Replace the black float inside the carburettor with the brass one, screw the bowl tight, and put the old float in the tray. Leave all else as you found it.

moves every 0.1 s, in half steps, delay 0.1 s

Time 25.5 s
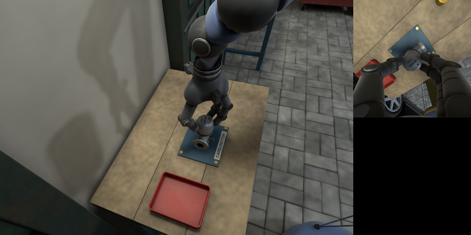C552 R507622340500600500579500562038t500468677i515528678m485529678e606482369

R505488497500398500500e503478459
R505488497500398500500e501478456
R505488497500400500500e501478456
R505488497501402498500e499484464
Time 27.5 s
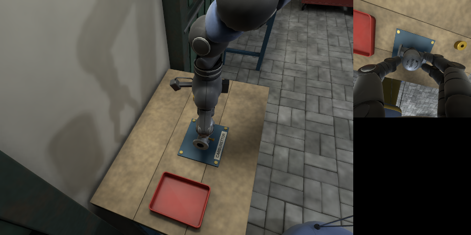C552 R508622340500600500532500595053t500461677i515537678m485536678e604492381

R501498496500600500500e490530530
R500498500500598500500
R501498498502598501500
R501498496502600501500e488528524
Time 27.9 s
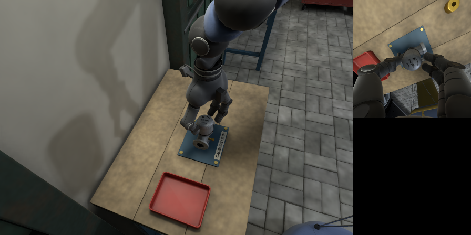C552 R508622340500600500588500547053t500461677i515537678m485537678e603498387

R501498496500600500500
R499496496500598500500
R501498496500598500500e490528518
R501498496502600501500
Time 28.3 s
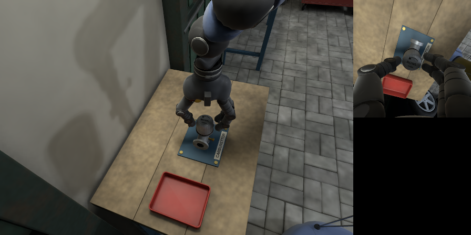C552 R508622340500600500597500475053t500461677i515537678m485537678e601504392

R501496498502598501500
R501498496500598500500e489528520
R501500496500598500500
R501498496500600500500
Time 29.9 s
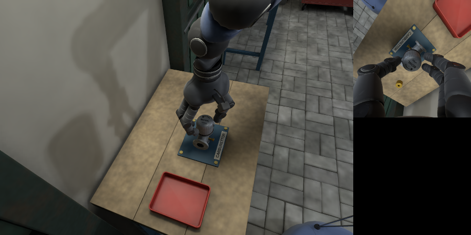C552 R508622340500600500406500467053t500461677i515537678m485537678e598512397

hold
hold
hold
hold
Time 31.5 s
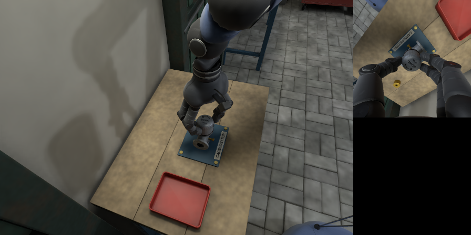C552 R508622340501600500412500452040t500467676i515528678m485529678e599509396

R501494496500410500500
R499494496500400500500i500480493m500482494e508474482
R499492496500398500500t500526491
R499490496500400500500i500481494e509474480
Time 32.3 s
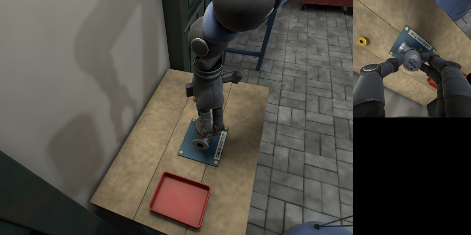C552 R508622340500600500538500408038t500468676i515528678m485529678e603497386

R500490494498400499500e508474475
R500490494498400499500e507474473
R500490494500400500500e507474473
R502490494500400500500e507474471
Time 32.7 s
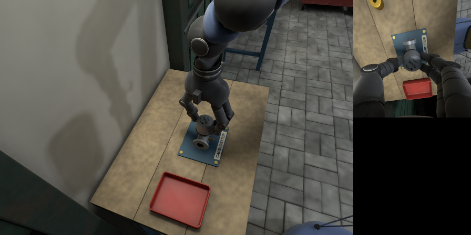C552 R508622340500600500591500458038t500468676i515528678m485529678e604491380

R502490494500400500500e505476470
R502490494498400499500e506476468
R502490494498398499500
R502488494500398500500
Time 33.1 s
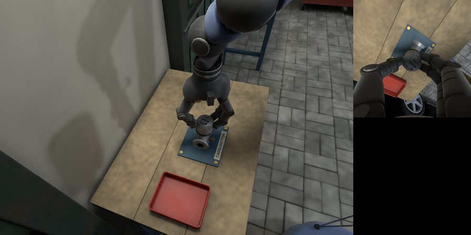C552 R507622340500600500595500532038t500468676i515528678m485529678e606486373

R504490495500400500500e503474463
R504490495500398500500e503474459
R504490495501396498500e501476456
R504488495501396498500e501478456
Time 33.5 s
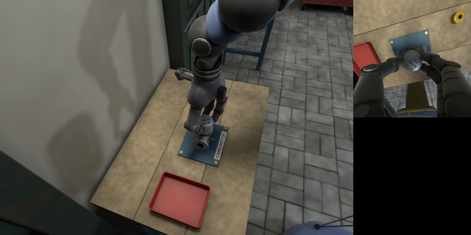C552 R507622340500600500547500588038t500468676i515528678m485529678e606480365

R503488497500396500500e502478454
R505490497500400500500e501482465
R505490497500416500500t500524492e497502503
R503490499500438500500e495518536
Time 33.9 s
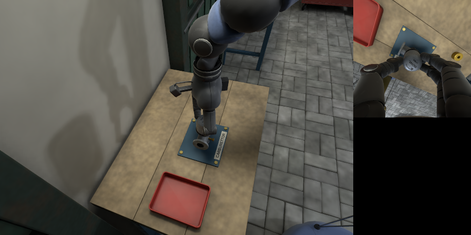C552 R508622340500600500477500597038t500469676i515529678m485530678e607477359

R503490499500468500500e497518530
R503490499e496508511
Rt500523492i500481494m500483495e496504501
hold
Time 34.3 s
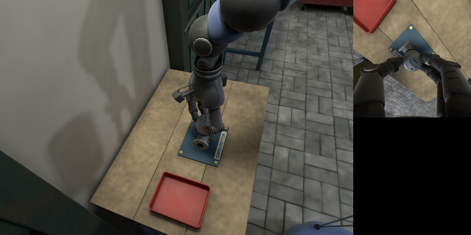C552 R508622340500600500463500593038t500468676i515529678m485530678e607479363

Rt500516495i500487496m500488497
R503492499t500505499i500496499m500496499e494508511
R503494499t500499500i500501500m500501500e493514521
R503496499t500498500i500502500m500502500e492518525
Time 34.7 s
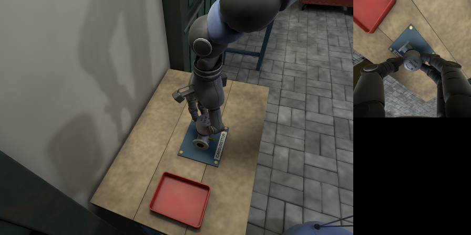C552 R508622340500600500463500593041t500467677i515530679m485531678e607480365

R503498499500506500500t500497500i500503500m500503500e490524530
R501500496500526500500t500496500i500505500m500504500e486544558
R501500496501552498500t500495500i500507500m500505500e483552568
R501500498501576498500t500497500i500505500
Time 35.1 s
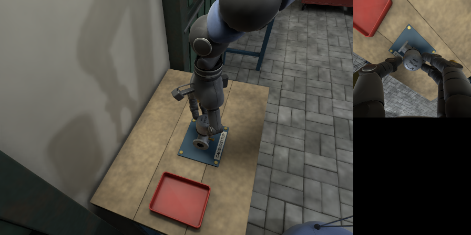C552 R508622340500600500482500598050t500462677i515535679m485535678e605487375

R501498498502592501500t500499500
R501496496502598501500i500500499
R501496496500600500500e491530529
R499498496500600500500
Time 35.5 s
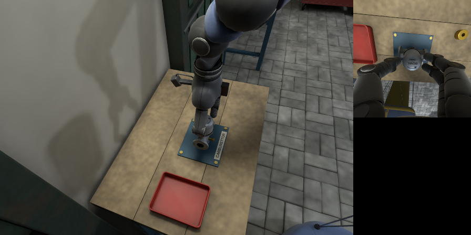C552 R508622340500600500551500586053t500461677i515537678m485537678e604494383

R499498496502600501500
R501498498502600501500e489530528
R501498496500600500500
R501498496500598500500e490528524
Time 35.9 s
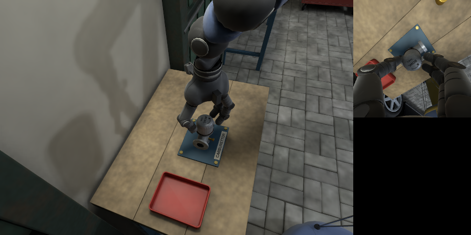C552 R508622340500600500596500528053t500461677i515537678m485537678e602500389

R501498498500600500500
R501498496502600501500
R503498497502600501500e489528520
R501498496500598500500
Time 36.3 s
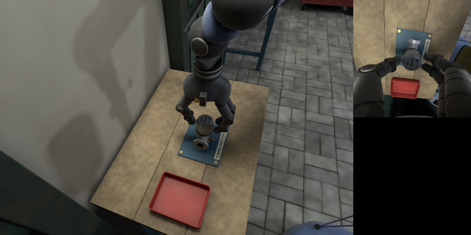C552 R508622340500600500589500455053t500461677i515537678m485537678e600505393

R501498496500598500500e490526518
R501498498500598500500
R501498498500598500500
R501498496500598500500e489526513
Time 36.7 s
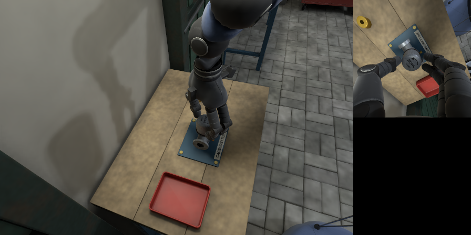C552 R508622340500600499535500406053t500461677i515537678m485537678e599511398

R501498496502600501500
R499496496502600501500
R501496498500598500500e492524512
R501498498500596500500
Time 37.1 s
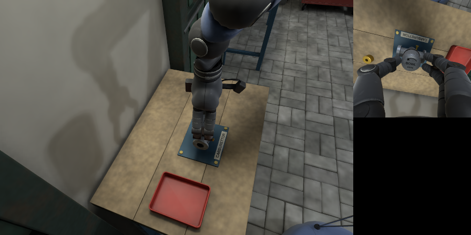C552 R508622340500600500462500407053t500461677i515537678m485537678e597516400

R501498496500594500500
R501498496500594500500e493520510
R501498498500584500500e502488492
R501496496502566501500e512456475
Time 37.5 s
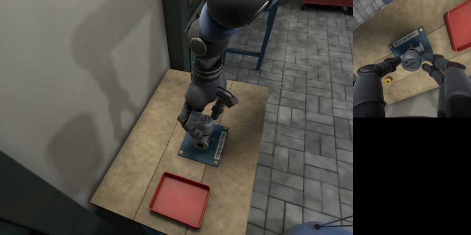C552 R508622340500600500412500452053t500461677i515537678m485537678e597517401

R501496496502538501500e511462478
R501496498500514500500
hold
hold
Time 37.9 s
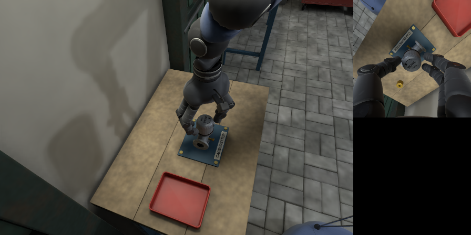C552 R508622340500600500405500468053t500461677i515537678m485537678e598512397

hold
hold
Rt500507500i500494500m500494500e503494497
R501498496t500511500i500490500e505486491
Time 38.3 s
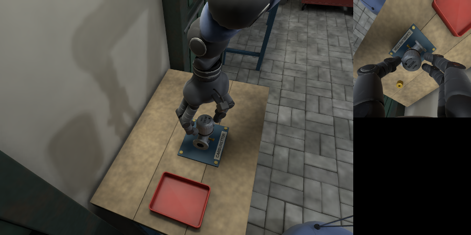C552 R508622340500600500405500468051t500463677i515536678m485536678e598511397

Rt500505500m500494500e504492495
Rt500499499i500495500m500494499
Rt500506498m500496499
R501498496500496500500t500517495i500491497m500490497
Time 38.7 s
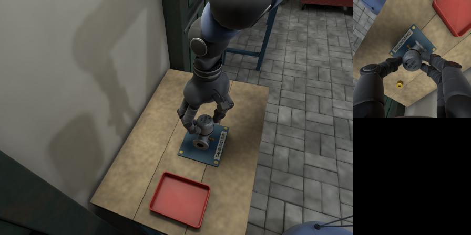C552 R508622340500600500405500468042t500465677i515529678m485530678e599510396

R501496496500478500500t500527492i500484495m500485496
R501496496500456500500t500528490i500482494m500482494
R499494496500430500500e506482489
R499494496500410500500i500482494
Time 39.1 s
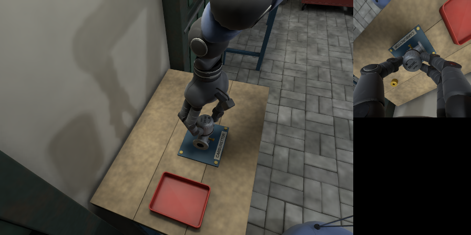C552 R508622340500600500420500440038t500468676i515528678m485529678e600508395

R499492496500400500500e508474482
R499492496500398500500e508474482
R499490496500398500500e509474480
R497490495500398500500e509474480
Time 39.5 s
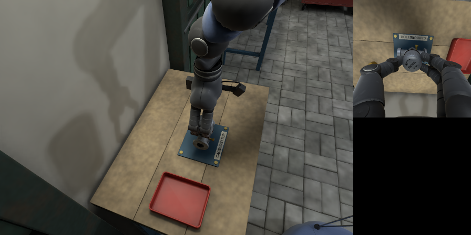C552 R508622340500600500481500402038t500468676i515528678m485529678e601502390

R498490493500398500500e507474477
R498488493500398500500e507472477
R500490494498400499500e507474477
R500490494498400499500e508474475
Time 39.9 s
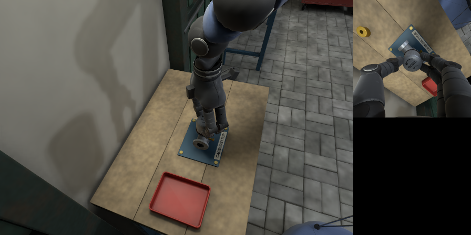C552 R508622340501600500553500415038t500468676i515528678m485529678e603496385

R500488494499398502500e509472473
R501490492499396502500e507474473
R501490492500398500500e505476470
R501488492498398499500e504476468
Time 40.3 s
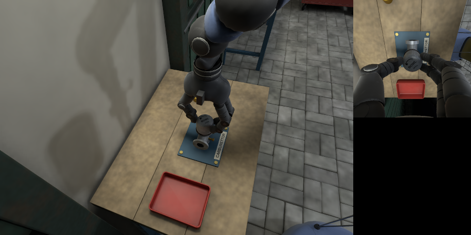C552 R508622341500600500597500475038t500468676i515528678m485529678e605490379

R502488492498398499500e505474466
R502490492500398500500e505474466
R502490492500398500500e503476463
R504488493500398500500e503476463
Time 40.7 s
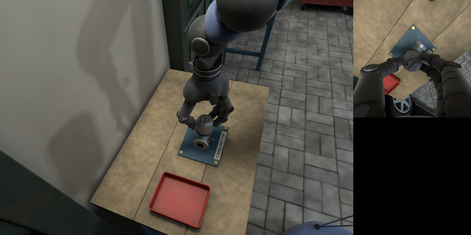C552 R507622340500600500588500548038t500468676i515528678m485529678e606484371

R504488493500396500500e502476461
R504490495500396500500e503478459
R504488495501396498500e501478456
R504488495501396498500e499478456
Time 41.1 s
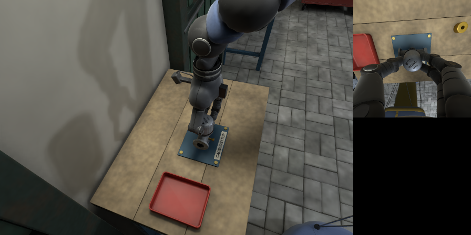C552 R507622340500600500529500596038t500468676i515529678m485530678e607479362

R505490497498402499500
R505488497500416500500e500500500
R505488497500434500500e496518532
R503490499500462500500e496518532
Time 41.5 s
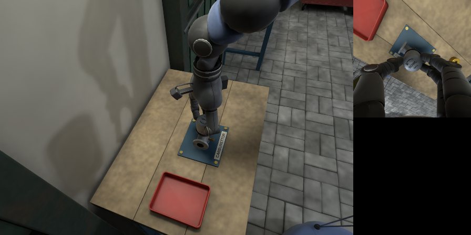C552 R508622340500600500468500595038t500469676i515529678m485530678e607478361

hold
hold
R503490499
Rt500519494i500485495m500485496
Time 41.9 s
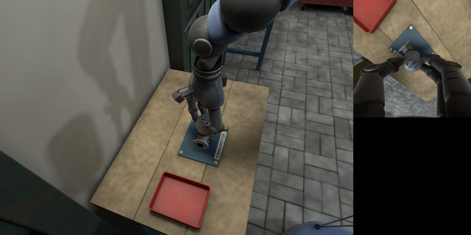C552 R508622340500600500463500593038t500469676i515529678m485530678e607479362

Rt500507499i500495499m500495499e496508511
R503494499t500499500i500501500m500501500e493514521
R503496499t500498500i500502500m500502500e493516523
R503498499500506500500t500497500i500503500m500503500e491522529
R501500496500524500500t500497500i500504500m500504500e486542556
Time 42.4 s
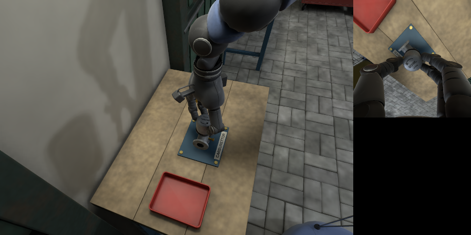C552 R508621340500600500463500593043t500466677i515532678m485532678e607482367

R501500498500548500500t500496500i500506500m500504500e483552568
R500500500501574498500i500504500
R501498496500592500500m500502500
R502496494502598501500
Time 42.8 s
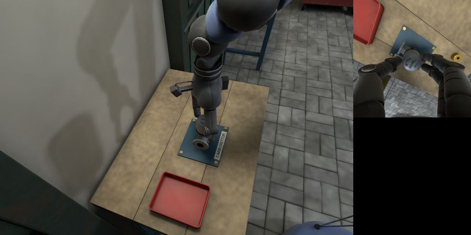C552 R508622340500600500506500600052t500462677i515537678m485536678e604490379

R501496496502598501500
R499498496500600500500e489530528
R499498497500600500500
R501498498500600500500
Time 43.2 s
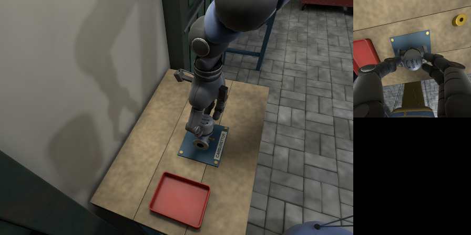C552 R508622340500600500572500569052t500462677i515537678m485537678e603496385

R501498496500600500500e490530526
R501498496500598500500
R501496496502600501500
R501498496502600501500e489528520
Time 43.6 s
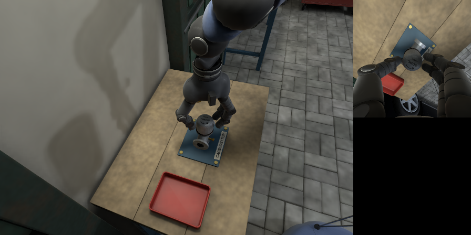C552 R508621340500600499600500502052t500462677i515537678m485537678e601502391

R501498496500600500500
R501498498500598500500
R501498498500598500500e490526518
R501498496500598500500
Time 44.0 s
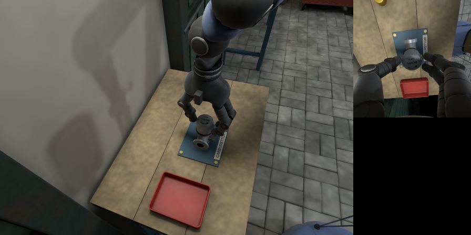C552 R508622340500600499574500433053t500462677i515537678m485537678e600508395

R501498496502594501500
R501498496502594501500e489526513
R501496498500596500500
R501498496500596500500e492524512
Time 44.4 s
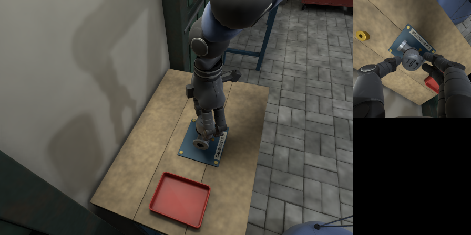C552 R508622340499600500511500401053t500462677i515537678m485537678e598513399

R501498498500596500500
R501496496500594500500e492522512
R501498498500596500500
R499498496500596500500e491522510
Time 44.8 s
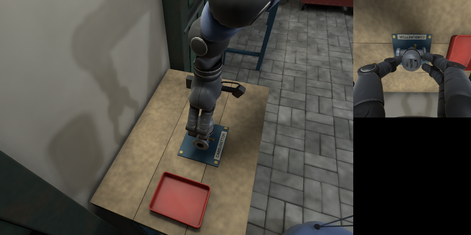C552 R508621340500600500443500418053t500462677i515537678m485537678e597517401

R501498496500588500500e497504501
R501498496502574501500e508470482
R501496496502552501500e512458475
R501496496500524500500
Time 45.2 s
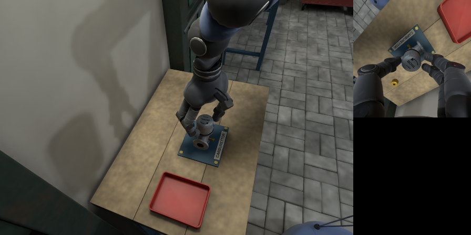C552 R508622340500600500406500465053t500462677i515537678m485537678e598513398

hold
R502500501500500500500
hold
hold
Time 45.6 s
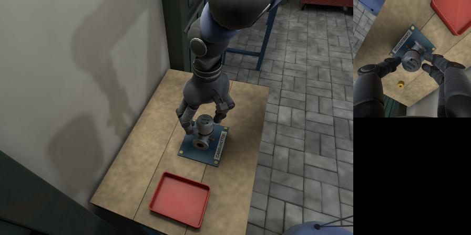C552 R508622340500600500404500471053t500462677i515537678m485537678e598512398

R501496496t500505500i500494500m500495500e503490497
R501496498e505484491
Rt500505500m500495500e504490495
Rt500501500i500494500m500495500
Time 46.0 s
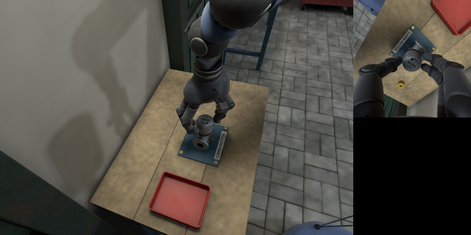C552 R508622340500600500404500471045t500465677i515532678m485533678e599510396

Ri500495500m500495500
R499498497500496500500t500505499i500497499m500497499
R501498498500478500500t500516495i500491497m500491497
R501496498500456500500t500525492i500485495m500485495
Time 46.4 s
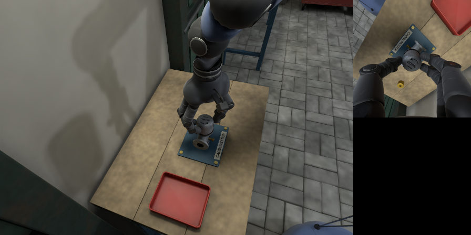C552 R508622340500600500405500468041t500465677i515529678m485530678e599509396

R501494498500430500500t500527490i500482494m500482494e506484489
R499494497500412500500t500527491
R499492496500406500500i500482494e507476483
R499490496500402500500m500482495e508474482
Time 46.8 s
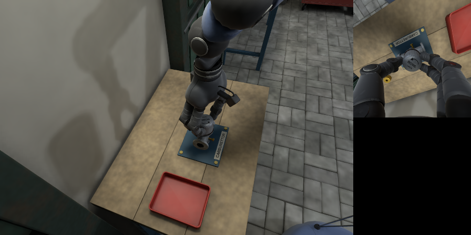C552 R508622340500600500436500423038t500468676i515528678m485529677e601505393

R499490497500402500500e509474480
R499490496500400500500e509474478
R499488496500398500500e507472477
R497488495500398500500e505472477
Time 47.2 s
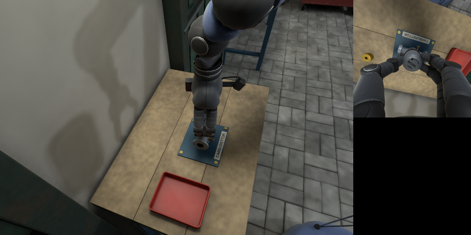C552 R508622340500600500504500400038t500468676i515528678m485529678e602499388

R499490496500398500500e506472475
R500488494500398500500e507474473
R500488494500398500500e507474471
R500490494500398500500e508472469
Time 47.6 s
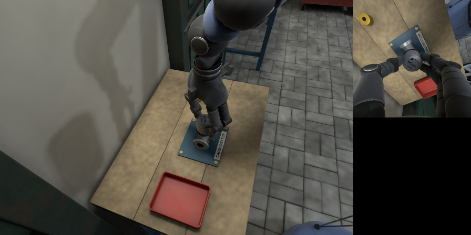C552 R508621340500600500571500430038t500468676i515528678m485529678e604493382

R500488494500398500500t500525491e506472468
R500488494498398499500e504474468
R502488494498398499500e507474466
R502488494500398500500e505474464
